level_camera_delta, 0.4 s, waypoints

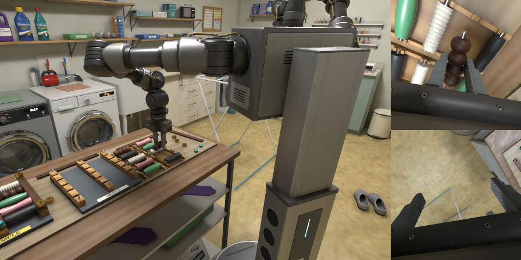R 380 130 1167, 0 100 0, -93 0 -36, 110. L -156 491 966, 0 100 1, 88 0 -48, 28. Base. Camera 582, 0 40 92, 100 -1 0

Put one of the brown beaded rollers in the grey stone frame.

R499500499500500500500 L417490451499413500472 B500500500
